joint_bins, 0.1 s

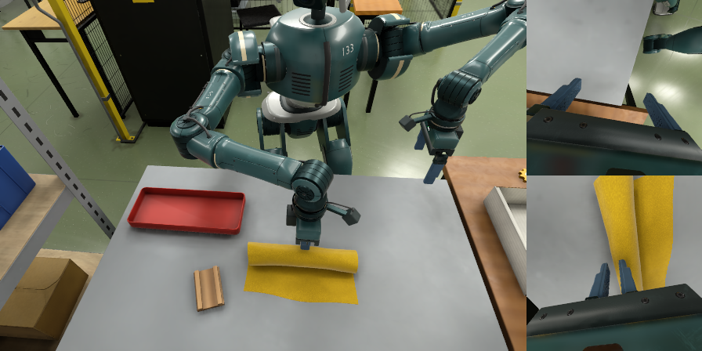R joints 89 29 -85 81 -92 95 -24, 533 -140 56, 1 -2 -100, 97 -25 1, 18. L joints 132 45 -125 116 -66 76 -47, 398 195 113, 1 0 -100, -96 28 -1, 110. Torso joints 265. Base. Camera 884 -254 694, -66 5 -75, 14 99 -5

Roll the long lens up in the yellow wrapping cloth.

128 125 128 119 127 127 122 41 128 128 128 128 128 128 128 254 128 128 128 128
